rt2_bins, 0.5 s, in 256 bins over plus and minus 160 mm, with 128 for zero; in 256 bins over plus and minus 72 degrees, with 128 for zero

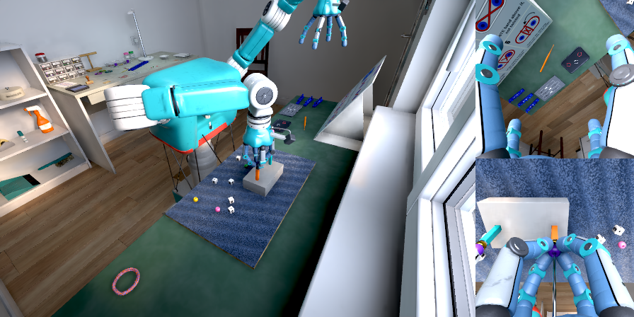R 514 -250 116, 0 0 -100, -69 -73 0, 11, tips 0 -12 123, 11 0 123, 0 12 123, -13 0 123. L 521 162 369, 0 0 -100, 0 -100 0, 126, tips 0 73 123, 73 0 123, 0 -73 123, -73 0 123. Base. Camera 767 -691 514, -48 64 -60, 82 57 -5

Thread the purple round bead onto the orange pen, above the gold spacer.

0 128 128 128 128 128 128 205 128 121 129 135 128 128 128 134 129 122 128 129 128 128 128 128 128 128 0 128 128 128 128 128 128 128 128 128 128 128 128 128 128 128
